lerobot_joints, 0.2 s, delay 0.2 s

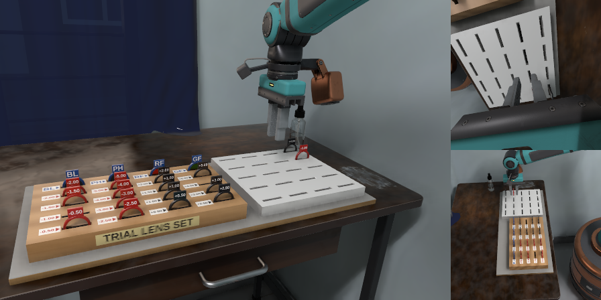R joints 8 6 104 1 70 81, 694 -89 107, 0 1 -100, 100 1 0, 22. Camera 68 317 338, 85 -39 -35, -40 -92 4
{"j1.pos": 8.2, "j2.pos": 5.9, "j3.pos": 103.9, "j4.pos": 0.6, "j5.pos": 70.3, "j6.pos": 80.9, "grip.pos": 20}

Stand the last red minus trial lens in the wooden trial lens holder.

{"j1.pos": 14.9, "j2.pos": 8.3, "j3.pos": 102.2, "j4.pos": 0.1, "j5.pos": 69.5, "j6.pos": 74.3, "grip.pos": 20}
